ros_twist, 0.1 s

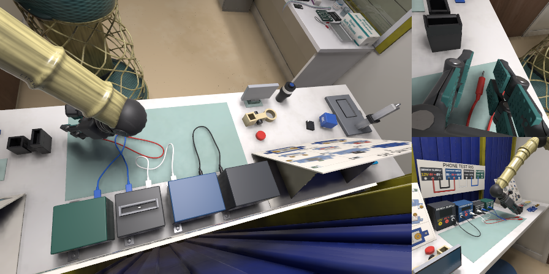R 585 -353 862, -68 -34 -64, -45 89 0, 31. Base. Camera 980 -389 1426, -17 45 -88, 73 65 20

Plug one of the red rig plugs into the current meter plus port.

twist: {linear: {x: -0.009, y: 0.021, z: -0.036}, angular: {x: -0.23, y: 0.44, z: -0.05}}
gripper: {position: 0.031}
cmd_vel: {linear: {x: 0.000, y: 0.000}, angular: {z: 0.00}}
